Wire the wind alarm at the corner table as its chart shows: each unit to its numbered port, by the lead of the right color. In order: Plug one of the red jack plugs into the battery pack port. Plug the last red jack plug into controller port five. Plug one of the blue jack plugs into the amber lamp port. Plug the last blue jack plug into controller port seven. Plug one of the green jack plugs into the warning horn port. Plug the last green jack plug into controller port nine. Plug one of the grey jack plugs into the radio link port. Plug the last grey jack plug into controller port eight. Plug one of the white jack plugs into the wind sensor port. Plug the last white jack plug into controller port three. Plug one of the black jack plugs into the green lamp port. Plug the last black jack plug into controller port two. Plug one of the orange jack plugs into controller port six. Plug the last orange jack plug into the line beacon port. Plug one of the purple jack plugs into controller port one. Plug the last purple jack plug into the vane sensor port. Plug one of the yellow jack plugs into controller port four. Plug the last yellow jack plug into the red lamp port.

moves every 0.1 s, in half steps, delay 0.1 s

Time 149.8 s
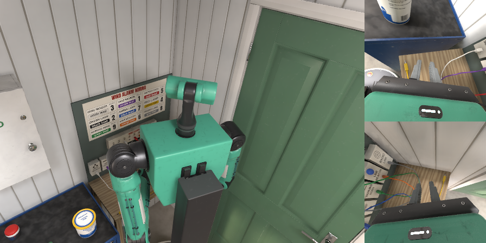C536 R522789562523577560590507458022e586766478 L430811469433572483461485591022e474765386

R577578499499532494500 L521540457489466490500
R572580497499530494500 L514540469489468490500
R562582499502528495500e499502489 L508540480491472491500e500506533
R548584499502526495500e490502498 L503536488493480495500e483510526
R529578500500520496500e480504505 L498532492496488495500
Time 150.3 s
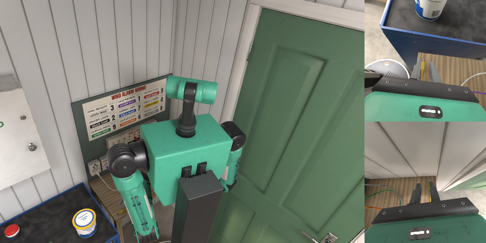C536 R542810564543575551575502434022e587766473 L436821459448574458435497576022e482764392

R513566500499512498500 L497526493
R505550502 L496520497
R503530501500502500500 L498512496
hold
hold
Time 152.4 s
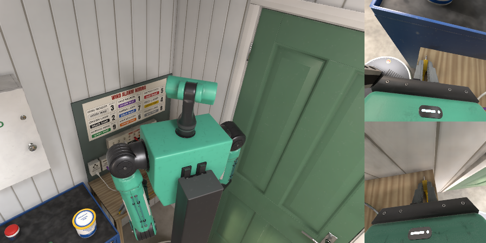C536 R545833566549574547569501427012e580767475 L434835458452574454431500572012e479766397

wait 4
R496500497
hold
hold
R499500498498500501500
hold
R499498498 L501496497
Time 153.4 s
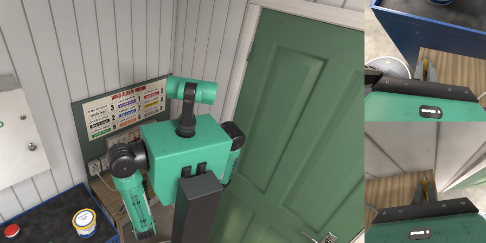C536 R545833566549574546569500427012e580767475 L434835458452574454431500572012e479766397

R498486496 L501484497
R498472496 L502470499
R498458496500496500500 L503452501501506502500
R496446495502490499500e526496499 L504438503503512505500e497496475
R494434496501480497500 L503426505505520506500
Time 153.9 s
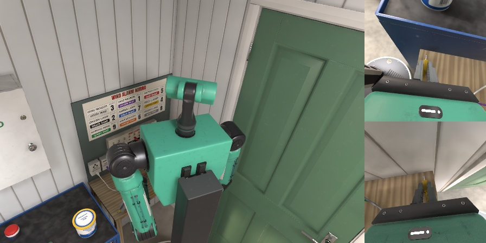C536 R544829565548574547570500428012e582767474 L434829458451575455432500573012e480765395

R489426496499472498500 L502418513506528508500
R477426498499466498500 L500416527507532510500
R466428499499464498500 L500420542508534512500e493498486
R452434501499464498500 L497428555506536513500e502500499
R444440503500462500500 L496430562503538512500e493504508
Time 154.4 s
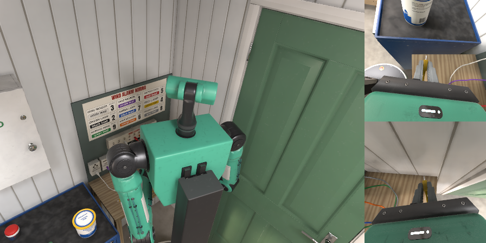C536 R540810565536574557586499448012e592765474 L435808464437573474452490587012e478764387

R438442501502462499500 L498430565503538512500e477508513
R437444497502462499500 L502432564503538510500e468508516
R431448491499462498500 L507432561500538509500e469510519
R431454482499462498500 L515434559500538509500e471510523
R433466468499464498500e504494518 L529436557499536507500e478508524
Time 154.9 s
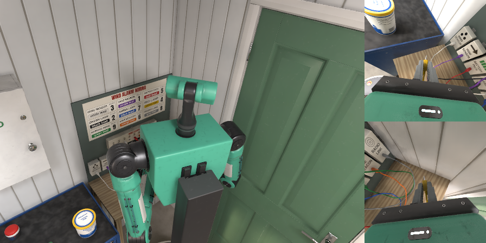C536 R523795564515573567598498481012e595764480 L435790481425567499486486598012e473766390

R433474457500462500500e506494513 L540438552496536506500
R434478450500462500500e503496507 L546440549494538505500
R434484450499462498500e499498507 L549442547493538503500
R428490457499462498500e492498515 L550442549492538502500
R424496470500462500500e484498523 L549444552491538500500
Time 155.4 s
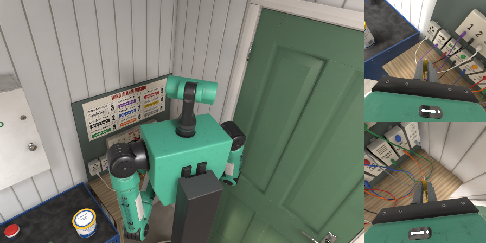C536 R506788554493573568599496515011e595763483 L446774496426563523521490597012e469767397

R419502488500462500500e476496534 L540450561490536498500
R417510502499462498500e471494541 L531462569489536496500
R417514513499462498500e467490547 L513480578491538495500
R420516518500464500500e469488550 L493498583490538494500
R426524522500466500500 L482506584490536494500
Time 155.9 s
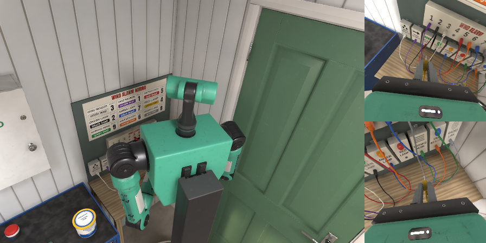C536 R484790551471573562588494548011e589761492 L455763514438567540553498585012e467768412

R434532529500468500500 L480510583492532493500
R445538538498476501500 L478512584493526495500
R456540543498488501500 L476514580496518495500
R463542544 L470518572498508496500
R468540540500498500500 L465522561e474490548
